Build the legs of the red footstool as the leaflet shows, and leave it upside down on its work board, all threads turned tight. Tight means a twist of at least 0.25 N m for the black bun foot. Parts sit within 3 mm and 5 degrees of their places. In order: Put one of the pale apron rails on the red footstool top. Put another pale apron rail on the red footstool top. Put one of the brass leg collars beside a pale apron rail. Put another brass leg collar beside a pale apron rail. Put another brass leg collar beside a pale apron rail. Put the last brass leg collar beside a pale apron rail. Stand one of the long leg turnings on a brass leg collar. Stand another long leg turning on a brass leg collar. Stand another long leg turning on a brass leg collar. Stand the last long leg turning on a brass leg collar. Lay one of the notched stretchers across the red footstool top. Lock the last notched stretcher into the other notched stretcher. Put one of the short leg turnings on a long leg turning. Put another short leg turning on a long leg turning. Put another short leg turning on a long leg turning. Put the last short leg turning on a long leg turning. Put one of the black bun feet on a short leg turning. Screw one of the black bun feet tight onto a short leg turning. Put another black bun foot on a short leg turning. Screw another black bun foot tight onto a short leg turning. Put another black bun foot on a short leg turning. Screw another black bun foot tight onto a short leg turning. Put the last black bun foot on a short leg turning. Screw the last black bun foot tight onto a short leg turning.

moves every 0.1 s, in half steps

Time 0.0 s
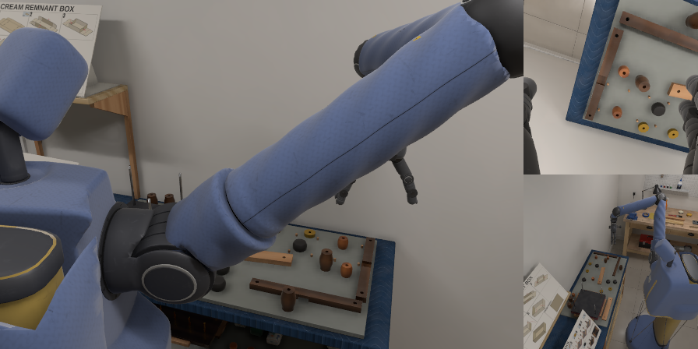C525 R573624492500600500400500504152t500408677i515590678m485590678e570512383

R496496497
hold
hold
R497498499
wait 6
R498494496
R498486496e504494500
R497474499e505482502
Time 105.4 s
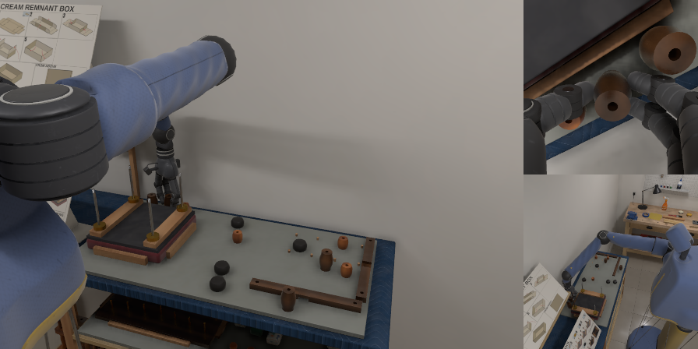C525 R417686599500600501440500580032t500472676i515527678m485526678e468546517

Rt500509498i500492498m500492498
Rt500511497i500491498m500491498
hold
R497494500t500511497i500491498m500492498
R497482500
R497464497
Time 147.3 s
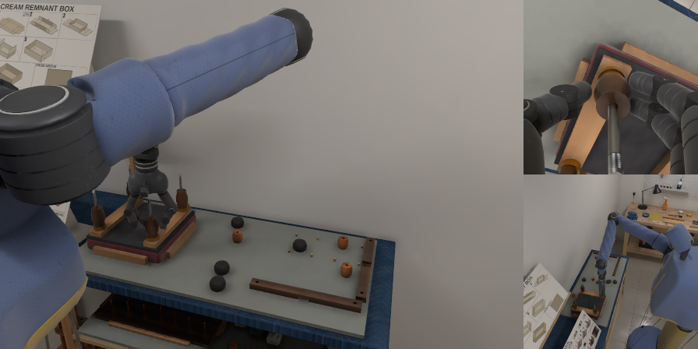C525 R420666526498600502400498496041t500467676i515530677m485531678e511529494

hold
R496494498i500502500
R496478498i500501500
R499458498i500501500
R499428498
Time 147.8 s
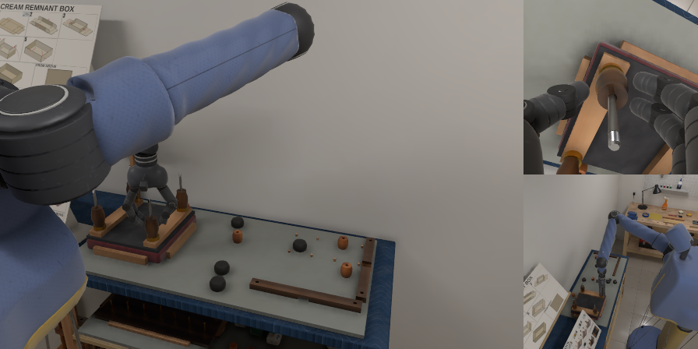C525 R420660526498600502400498496045t500465676i515533677m485533678e512526493

R503404500t500502500i500498500m500498500e518438471
R520394499500502500500i500499500e524426458
R543400497497504500500i500498500m500498500e541434443
R575428498497506500500t500502500m500498500e563462429
R601464497499506498500t500507499i500495500m500495499e572486424
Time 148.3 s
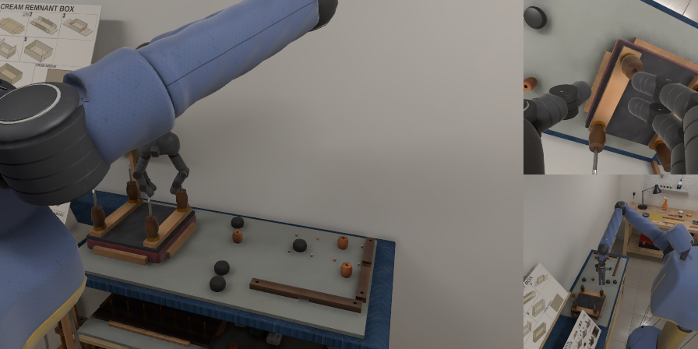C525 R433636525497600502400497500040t500468676i515531677m485530678e521510479

R612498498499506498500t500501500i500500501m500499500e572506427
R615518498499508498500t500498501i500500501e569520430
R612528498499508498500m500502501e566528432
R611530497500508497500e561530433
R611530497500508497500e556528433
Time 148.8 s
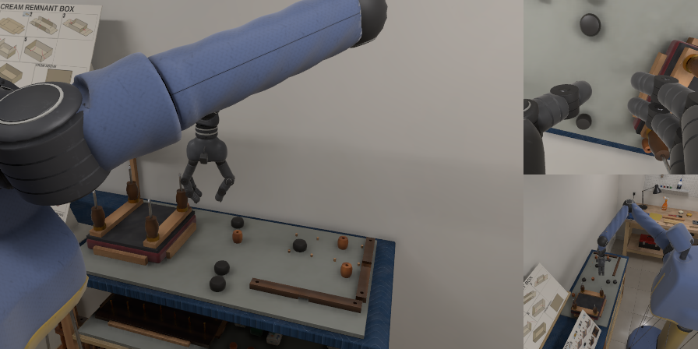C525 R465642525498600501400498507040t500468677i515530678m485530678e540514460

R612530495500506497500e551530434
R612528498500506497500e547526435
R612528498502508499500e540526439
R612528498500508497500e538526440
R611526496500508497500e530528450
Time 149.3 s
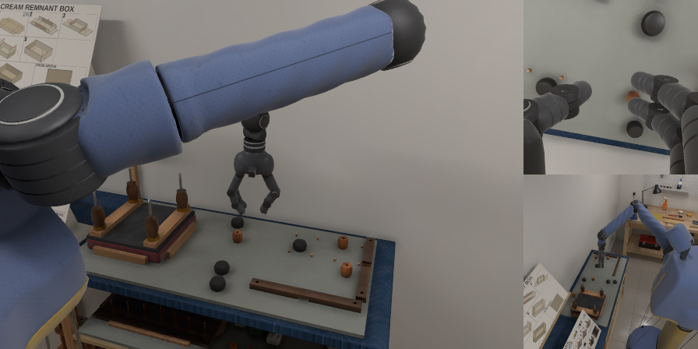C525 R498651525498600501401498513040t500468677i515530678m485530678e552521442

R611528496500508497500e527526452
R611528499502508499500e526530454
R612528498502506499500e527548452
R612528495500506497500e523550462
R612530495500508497500e516536470
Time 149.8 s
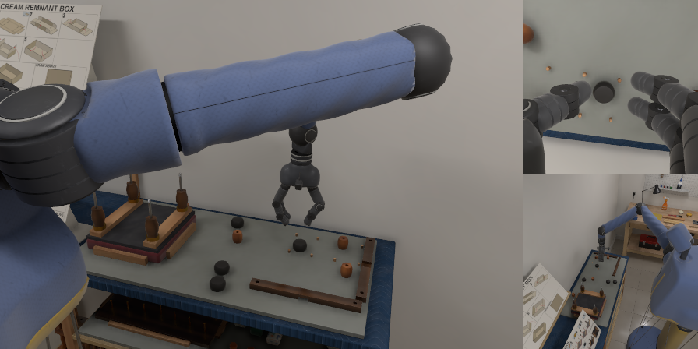C525 R530660524498600501402498520040t500468677i515530678m485530678e559530429

R611528499500508497500e510522481
R611526499500508497500
R611526499500508497500
R611528496500508497500
R611528496502506496500
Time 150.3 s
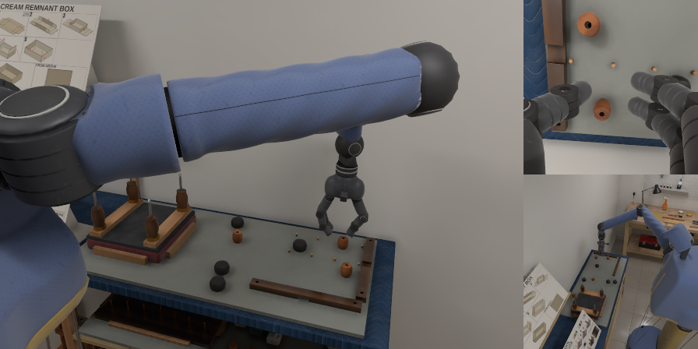C525 R562669524499600500404499528040t500468677i515530678m485530678e561536424

R604526497503506497500e503536503
R592522499502506499500e501536507
R567516498500504497500
R541508499500504497500
R517498501
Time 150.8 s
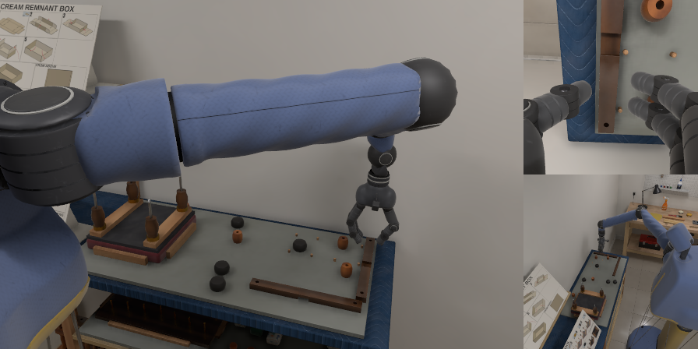C525 R583674523499600500405499532040t500468677i515530678m485530678e562543425

hold
R496496498
hold
R497500500
R497510500
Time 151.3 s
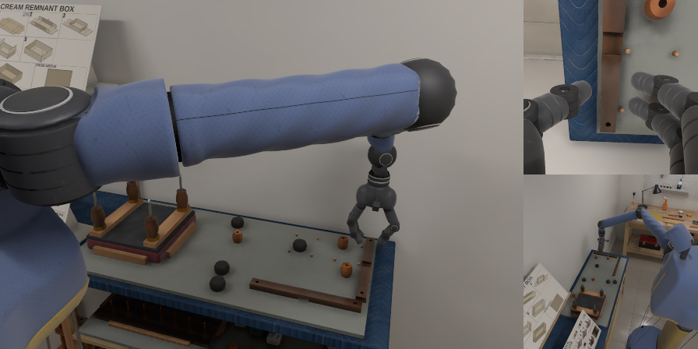C525 R583675523500600501405499532040t500468677i515530678m485530678e562543425

R496522498
R496538498
R496548498
R496546498
R497538497502498499500t500505500i500495500m500495500
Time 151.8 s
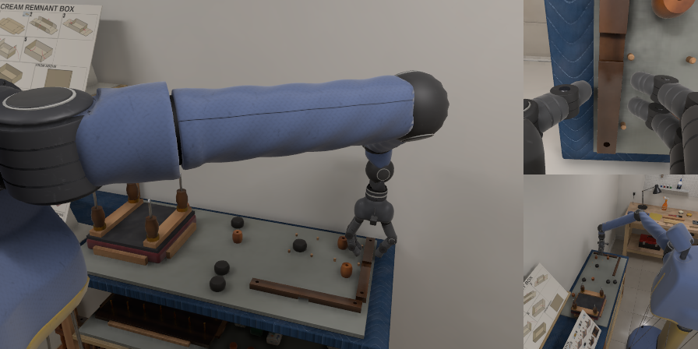C525 R583686524500600500405499532040t500468677i515530678m485530678e561549428

R497526497t500513500i500488500m500487500e497516515
R497514497t500506500i500496500m500496500
R496504498t500507498i500494498m500494498
Rt500513494i500490496m500490496
Rt500521491i500483494m500483494
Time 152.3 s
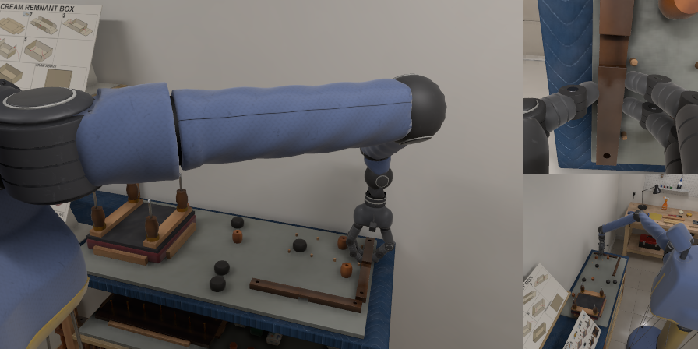C525 R582691523500600501405500531023t500477676i515523677m485523678e561550429

Rm500483494
Rt500520492i500483494
hold
hold
hold
R499494498
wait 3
R496476498
R494452500
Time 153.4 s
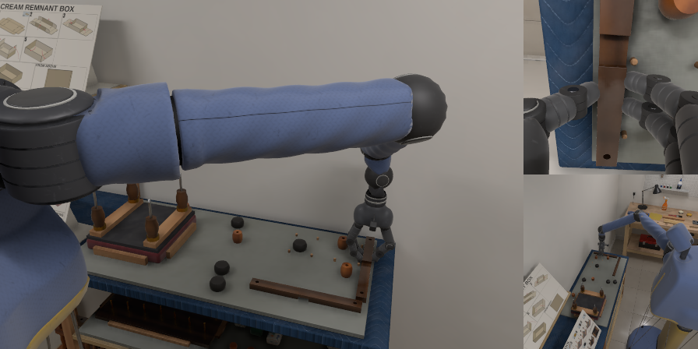C525 R583689523500600501405500531022t500477676i515522677m485522677e561550428

R487424501
R476408503500498500500e500460494
R451402511498494501500
R427408516498490501500
R406432520497488500500
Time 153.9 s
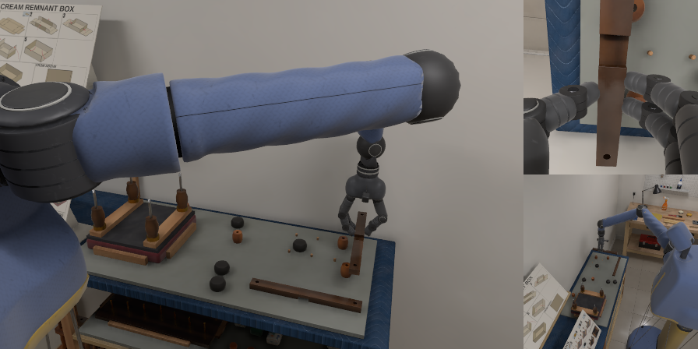C525 R573666526500600502404500527022t500477676i515522677m485522677e562539424

R391450523497486500500e487476530
R385464526498486501500e485482537
R383470524498486501500e484488540
R383472524498486501500e481488548
R382472526497484503500e479488550
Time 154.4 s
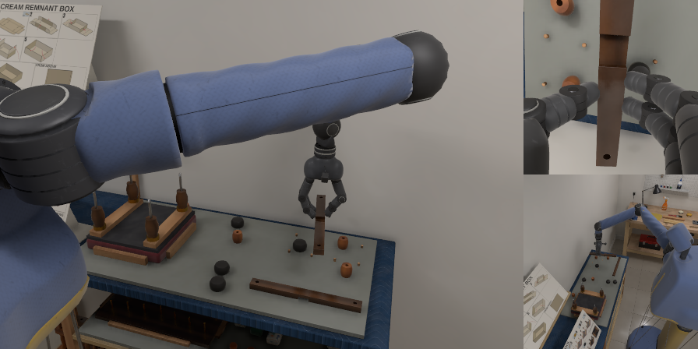C525 R542657533501600501401500514022t500477676i515522677m485522677e558532432

R382472526500484503500e476488552
R382472526498486501500e475488554
R383472524498486501500e472486556
R383472524498486501500e469488559
R383470524498486501500e466488561
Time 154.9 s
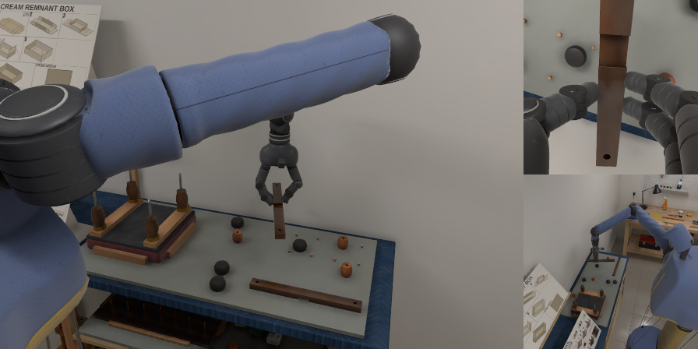C525 R510650540500600500400500499022t500477676i515522677m485522677e551528447

R383472524498484501500e463486561
R385472526500484503500e459486562
R386472525500486503500e454486563
R385472526498486501500
R382472526498486501500e440472571
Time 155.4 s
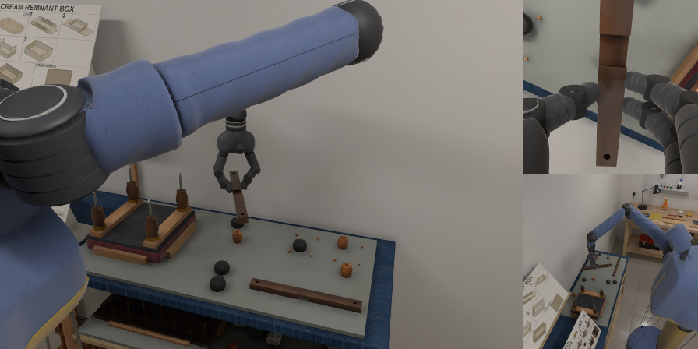C525 R478643548499600499401499485022t500477676i515522677m485522677e538522465

R383472524498484501500e431454567
R385470523500484500500e433464563
R385472523500486500500e435484562
R385472526500486503500e432484559
R385472526500486503500
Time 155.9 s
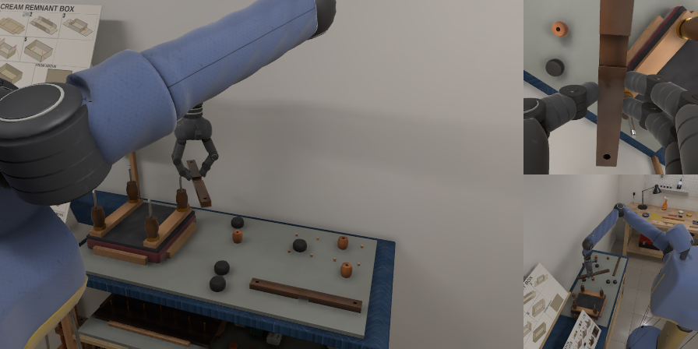C525 R449636554499600499404499472022t500477676i515522677m485522677e518513483

R385472526500486500500
R383472524500484500500
R385474523500484503500e420490551
R395486522501488502500e426496546
R411500519500490500500e432506543
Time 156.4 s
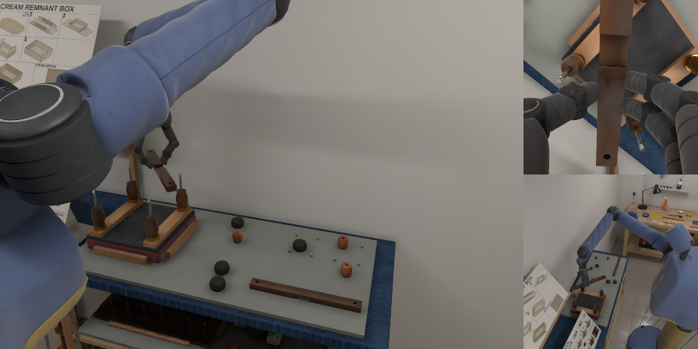C525 R415630562499600498409498458022t500477676i515522677m485522677e496509498

R445518510500492500500
R479528503
R496520498
hold
hold
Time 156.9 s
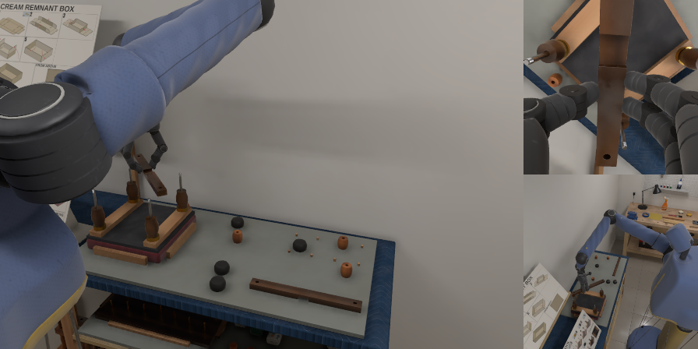C525 R408635564499600498411498455022t500477676i515522677m485522677e490513503

hold
R496498498
hold
R499500498
R499500498
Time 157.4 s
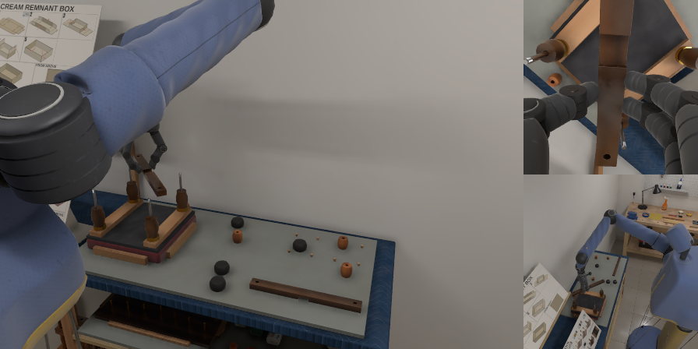C525 R408635564499600498411498455022t500477676i515522677m485522677e490513503

hold
hold
R486500499
R473502502500500497500
R461504507503500495500
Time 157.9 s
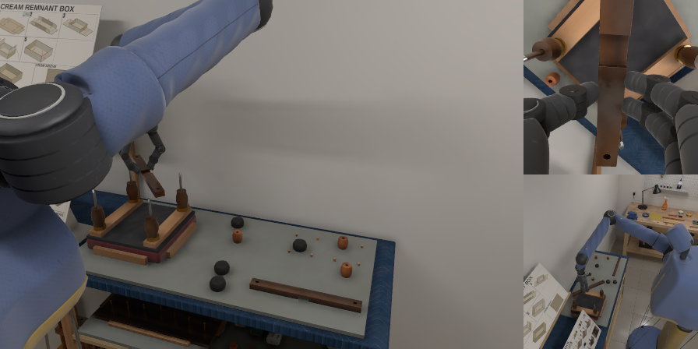C525 R406636564499600498411499455022t500477676i515522677m485522677e488513504

R454506508503500495500
R464512505502500496500
R480514501
R492508499502500499500
hold
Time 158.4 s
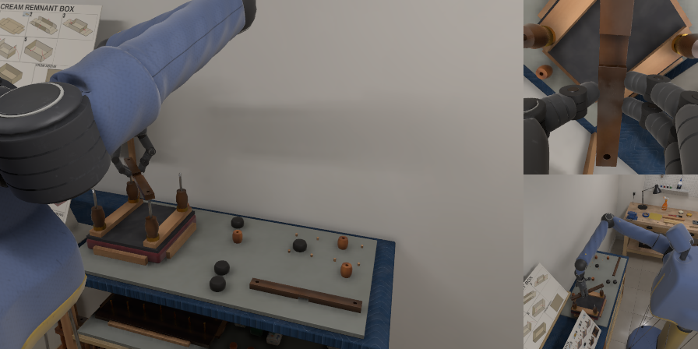C525 R399639566502600500411502455022t500477676i515522677m485522677e480515508

hold
hold
hold
hold
hold
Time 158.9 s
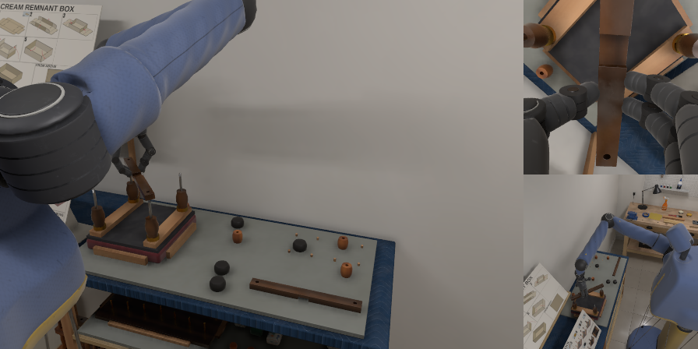C525 R399639566502600501411502455022t500477676i515522677m485522677e480515508

R497496497
hold
R496496498
hold
hold
R499500498
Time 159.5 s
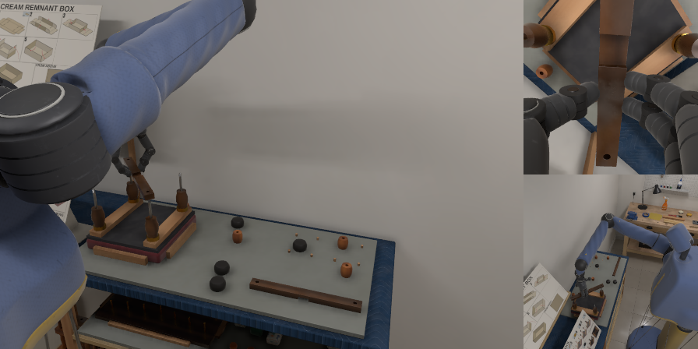C525 R399639566502600501411502455022t500477676i515522677m485522677e480515508

R499504498
R496506498
R496506498e498504501
R497506497e498504501
R497504497e497506503
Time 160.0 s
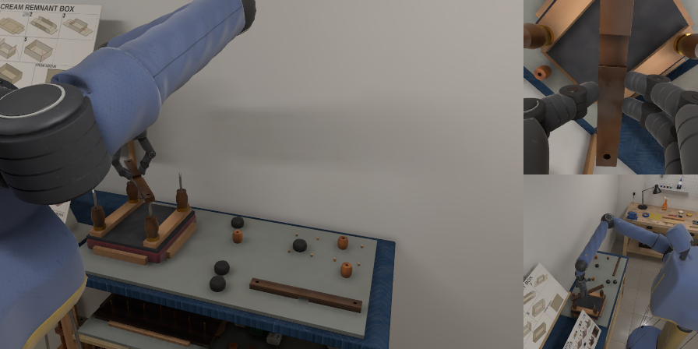C525 R399641566502600501411502455022t500477676i515522677m485522677e480516508

R496506498
R496506498
R496506498
R496506498
hold
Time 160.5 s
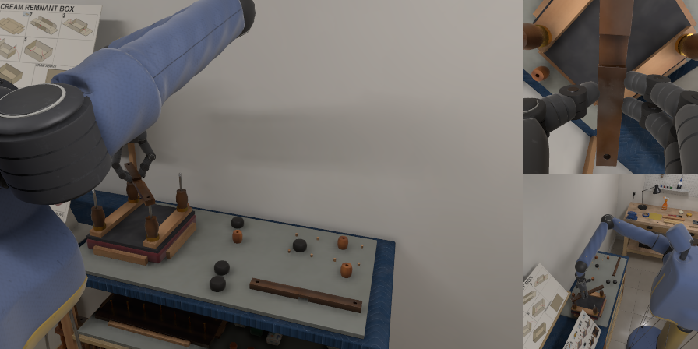C525 R398644566502600501411502455022t500477676i515522677m485522677e480517509

R497500497
hold
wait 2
R497500500498500501500
R497504500498500504500
R499506498498500504500
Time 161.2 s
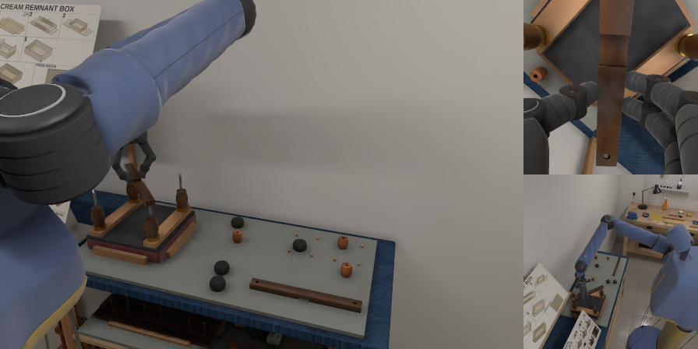C525 R398645566501600500411501455022t500477676i515522677m485522677e481519509

R500508500498500504500
R500508500498500504500
R499508498
R496506498
R496506498
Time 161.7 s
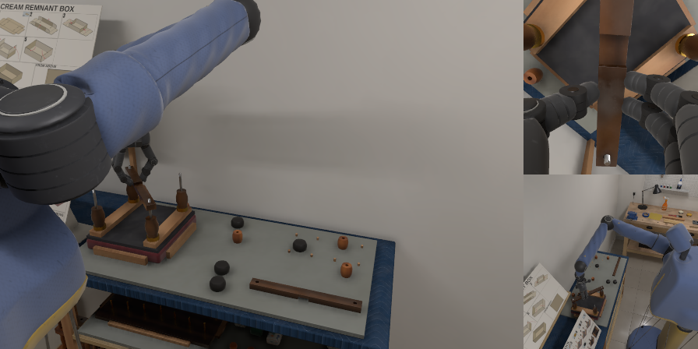C525 R399647566498600499411498455022t500477676i515522677m485522677e482521509

R497508497
R497508497
R499508498
R497508500
R497508497
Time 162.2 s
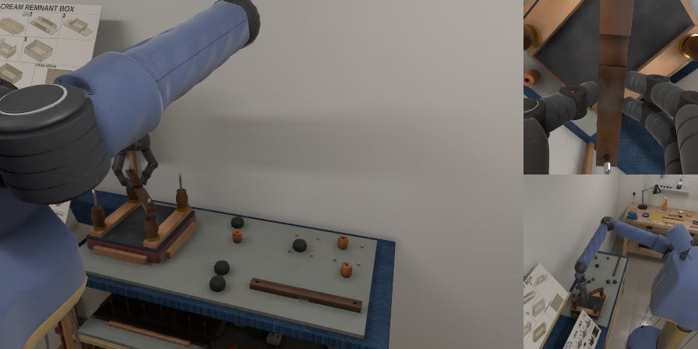C525 R399650566498600499411498455022t500477676i515522677m485522677e482523509

R497506497
R500506497
R500506497
R500508497
R500508497
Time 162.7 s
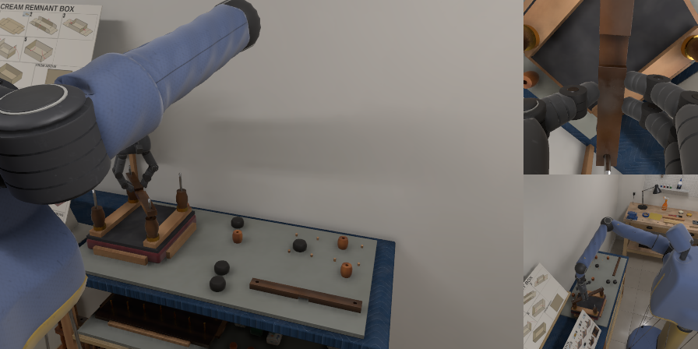C525 R399653566498600499411498455022t500477676i515522677m485522677e483525509

R500508497
R500510497
R499510498
R499510498
R500508497
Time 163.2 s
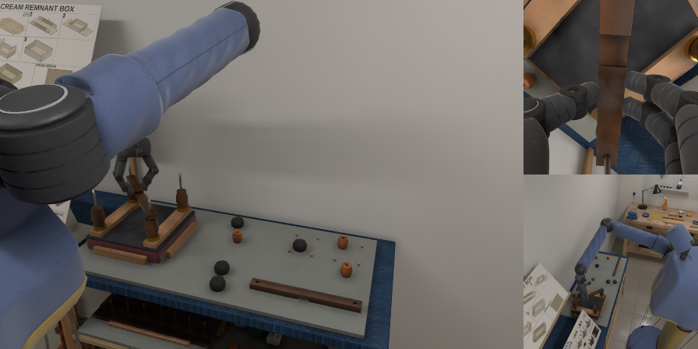C525 R399656566498600499411498455022t500478676i515522677m485522677e483527510

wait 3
Rt500510496i500491497m500491497
R499500498t500499500i500499500m500499500
Rt500499500i500501500m500501500
Rt500498500i500502500m500502500
Rt500497500i500503500m500503500
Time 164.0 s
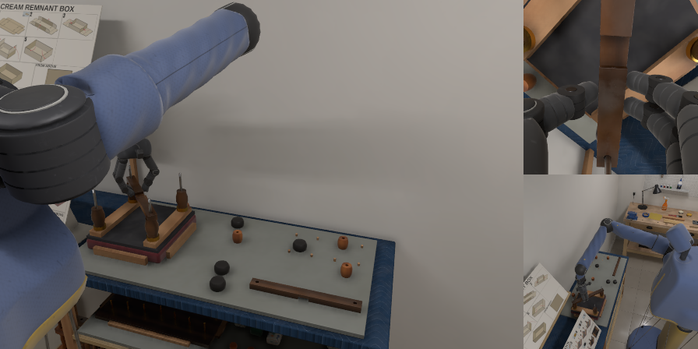C525 R399656566498600499411498455027t500475676i515525678m485525678e483528510

R499500498t500495500i500505500m500505500
Rt500495500m500505500
Rm500503500
R496486498e497492500
R497470497t500499501e497478497
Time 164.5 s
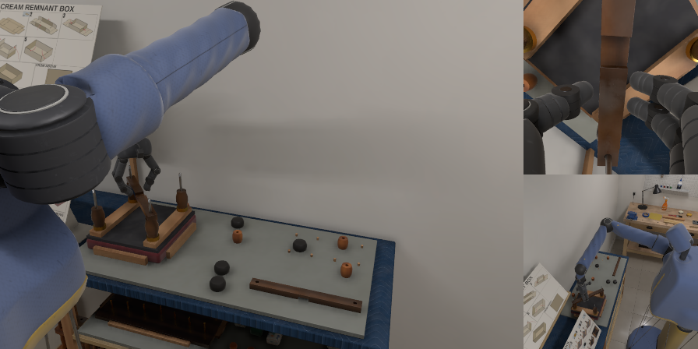C525 R400655566498600499411498455037t500470676i515529678m485530678e483527510

R509452489500498500500t500498501i500501500m500501500
R528438478500494500500
R552450463500490500500t500499500
R576482447500486500500
R589510438500484500500e583498452
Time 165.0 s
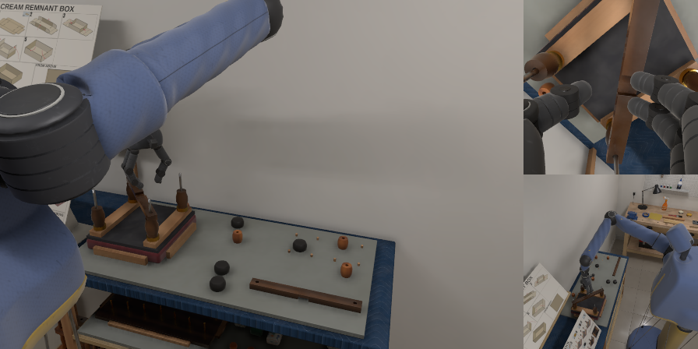C525 R414646556498600500415498447040t500468677i515530678m485530678e495518501

R591520437499482498500e577500452
R588522437499482498500e577504449
R587524435499482498500e581508443
R587522435500482500500e575508440
R588522437500484500500e578512435
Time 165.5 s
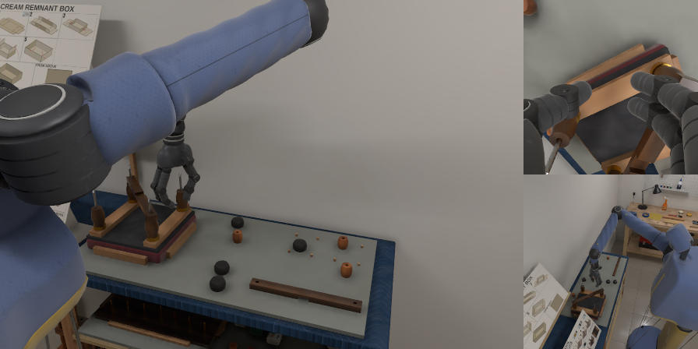C525 R439653539499600500426499433040t500468677i515530678m485530678e518518486

R590520435500484500500e576512432
R590522435499482498500e572512430
R588522437499482498500e570514426
R587522438500484500500e567514421
R589522438500484500500e564516418
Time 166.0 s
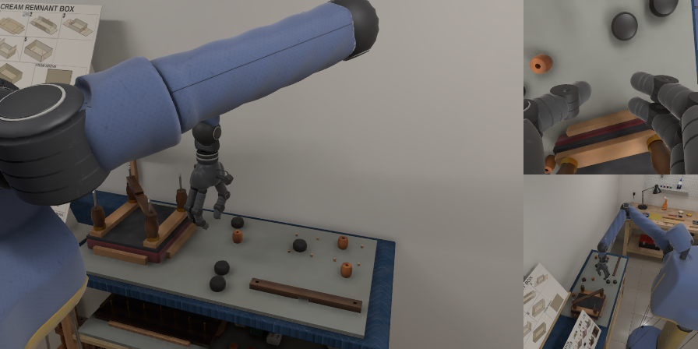C525 R465660521499600500438499422040t500468677i515530678m485530678e538521465

R588522437499482498500e563514414
R588522437499482498500e559516412
R588522437499484498500e556520409
R588520437502484499500e554520400
R588522437502484499500e548522400
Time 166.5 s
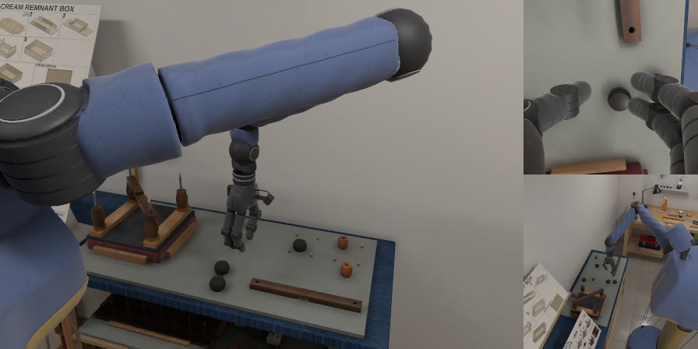C525 R491667504499600500452500412040t500468677i515530678m485530678e554525439

R588522437502482499500e543524399
R589520438500482497500e540524396
R584520441499484498500e537542393
R575518446500486500500e535566388
R561516455502488499500e527570400
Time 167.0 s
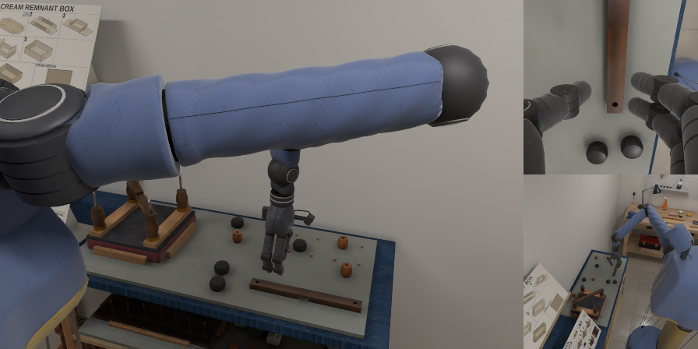C525 R513672489499600501465500406040t500468677i515530678m485530678e565536409

R543510468500492497500e516554430
R522504483499496498500e508532461
R506500495e503518485
Re500508497
hold
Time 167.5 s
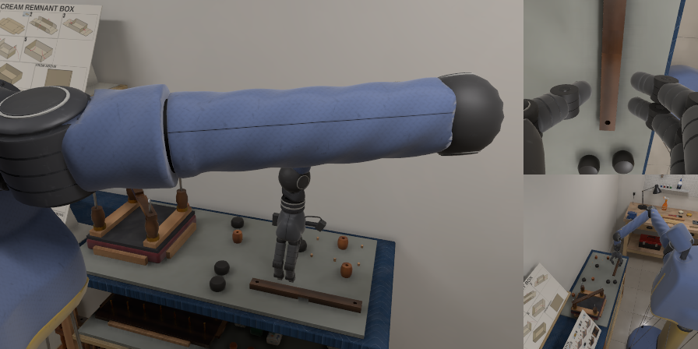C525 R520674485499600500469500405040t500468677i515530678m485530678e567544399

hold
hold
R497510497
R499524498e502522499
R497540500e501536502
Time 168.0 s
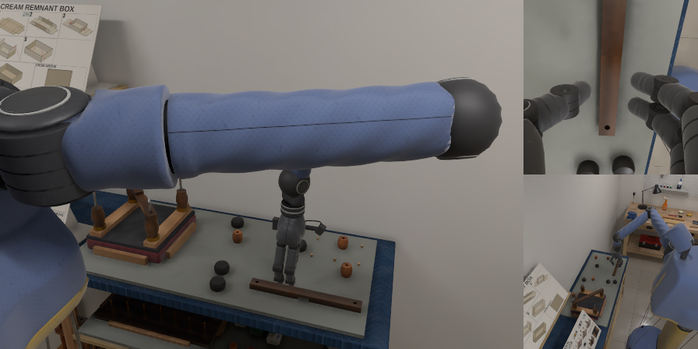C525 R520678484499600500468500405040t500468677i515530678m485530678e568545399

R497548500502500499500
R497546500
R497538497t500504500i500496500m500496500
R497528497t500512500i500488500m500488500
R499514498t500512500m500488500
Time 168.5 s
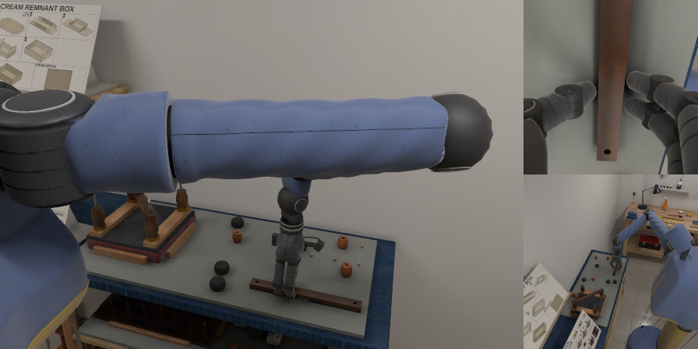C525 R520690485500600501469500405026t500475677i515524678m485524678e567552402

R497506497t500503499i500498499m500497499
Rt500509496i500494497m500494497
Rt500517492i500488495m500488495
Rt500521491i500485495m500485495
R497496500i500485495m500485495
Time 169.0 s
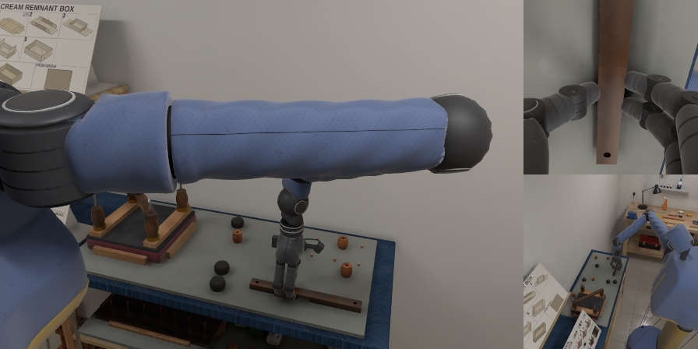C525 R520691484500600501469501405022t500477675i515522677m485522677e567552402

Ri500484495m500484495
hold
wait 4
R497478500
R497456500
R497430500
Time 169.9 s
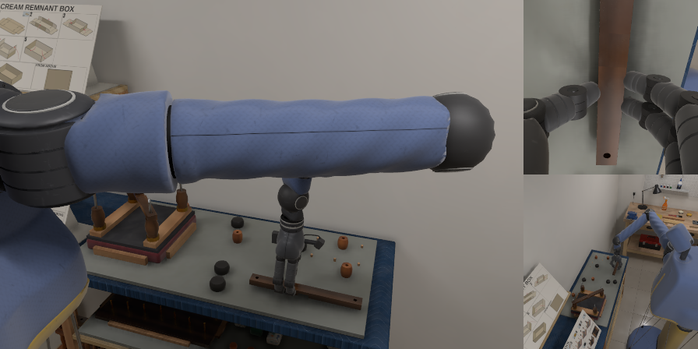C525 R520686485500600501469501405022t500477675i515522677m485522677e567551401

R493410501e501470480
R485396507499498498500e501458492
R479390513499496498500
R466390519497494500500
R456396525497492500500
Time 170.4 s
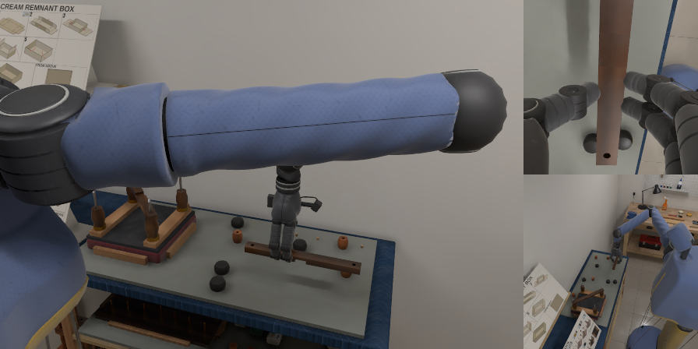C525 R515659487500600501471501404022t500477675i515522678m485522677e567541399

R444406536499490498500e489456549
R430416542499488498500e484452567
R419430550497486500500e480454581
R411446550497484500500e472456593
R407462554499482498500e462440602
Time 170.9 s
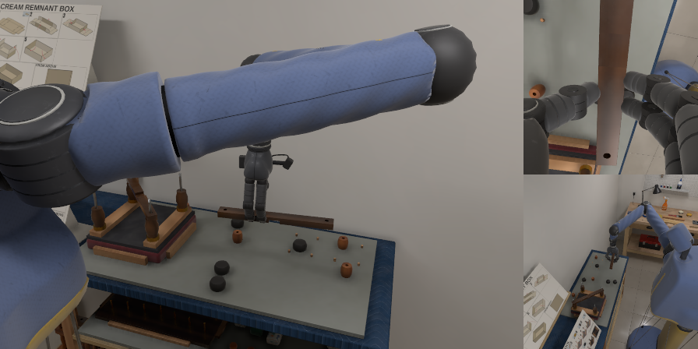C525 R496638499500600500483500401022t500477675i515522678m485522677e562528419

R407474554500482500500e456446599
R405484556500484500500e456464596
R403492556500484500500e452480600
R401494557500482500500
R401496557500482500500
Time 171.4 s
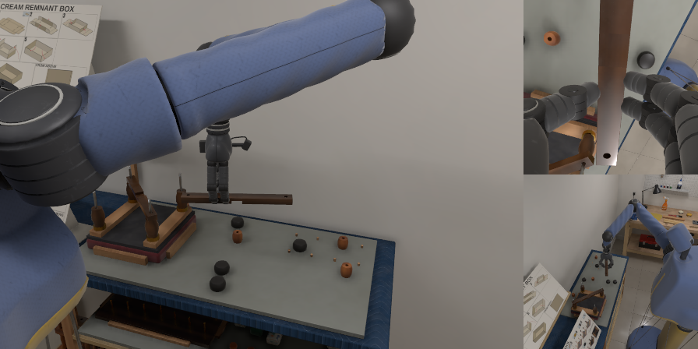C525 R470635515501600500500500400022t500477675i515522678m485522677e547517450

R401498557500482500500e439496595
R401498557500482500500e436494590
R401496557500482500500e430494587
R400496558501482502500e428498581
R401496557503482500500e424498577
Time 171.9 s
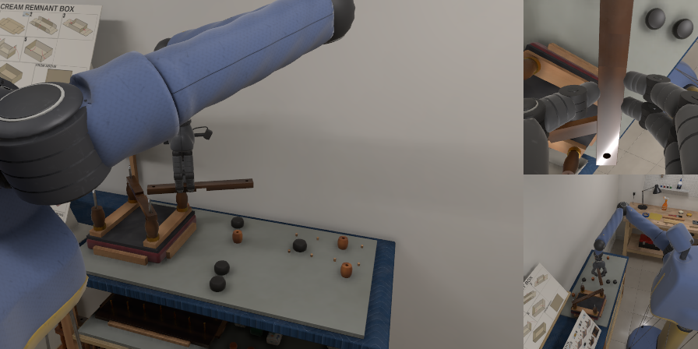C525 R443635532501600499517499402022t500477675i515522678m485522677e526514476

R403498556502482499500e420500575
R401496557500482500500e417502572
R399496558500484500500e417502566
R401498557503484500500e413502562
R403498556503482500500e407486554
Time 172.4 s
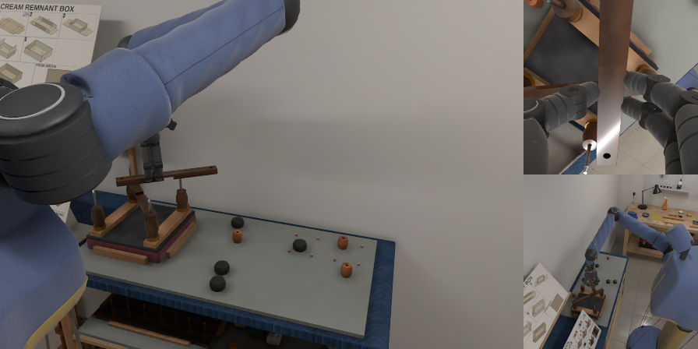C525 R416635548502600499534498406022t500477675i515522678m485522677e501514497

R408496553500484500500e402468546
R419494547500486500500e411476538
R438496535503488500500
R460496521503492500500
R481498509
